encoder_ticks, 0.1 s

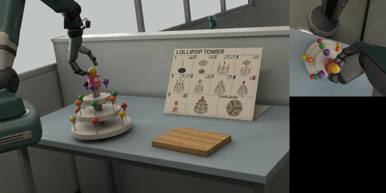R joints -49 24 95 61 -135, 421 368 280, 60 5 -80, -79 -6 -60, 35, tips 15 22 124, 21 72 125, 4 72 125. Torso joints 657. Base. Camera 30 -1349 598, 32 91 -26, 92 -36 -13
1486,2322,3130,2737,514,35,15,22,124,21,72,125,4,72,125,657,0,0,2048

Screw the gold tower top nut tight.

1502,2300,3166,2723,225,35,15,22,124,21,72,125,4,72,125,657,0,0,2048
